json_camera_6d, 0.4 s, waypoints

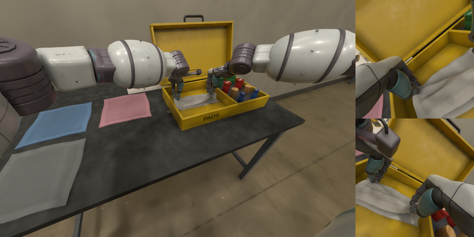R 188 -161 690, -3 64 77, -21 -75 62, 0, tips 22 47 154, 31 65 155, 5 59 153. L -3 -134 735, 1 74 67, 20 66 -73, 0, tips 22 -47 154, 31 -66 156, 6 -66 151. Base. Head -22 42. Camera 434, 0 -74 -67
{"right": {"position": [0.188, -0.161, 0.690], "rotation": [-0.977, 0.144, -0.160, -0.213, -0.754, 0.621], "gripper": 0.000, "thumb": [0.022, 0.047, 0.154], "index": [0.031, 0.065, 0.155], "middle": [0.005, 0.059, 0.153]}, "left": {"position": [-0.003, -0.134, 0.735], "rotation": [0.980, -0.136, 0.142, 0.197, 0.658, -0.727], "gripper": 0.000, "thumb": [0.022, -0.047, 0.154], "index": [0.031, -0.066, 0.156], "middle": [0.006, -0.066, 0.151]}, "base": [0.000, 0.000, 0.000], "head": [-0.384, 0.734]}

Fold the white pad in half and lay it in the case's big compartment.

{"right": {"position": [0.182, -0.199, 0.698], "rotation": [-0.956, 0.199, -0.217, -0.293, -0.723, 0.626], "gripper": 0.000, "thumb": [0.026, 0.084, 0.137], "index": [0.029, 0.040, 0.143], "middle": [0.006, 0.052, 0.148]}, "left": {"position": [-0.003, -0.134, 0.736], "rotation": [0.981, -0.136, 0.142, 0.196, 0.658, -0.727], "gripper": 0.000, "thumb": [0.026, -0.083, 0.137], "index": [0.028, -0.038, 0.143], "middle": [0.007, -0.063, 0.150]}, "base": [0.000, 0.000, 0.000], "head": [-0.382, 0.734]}
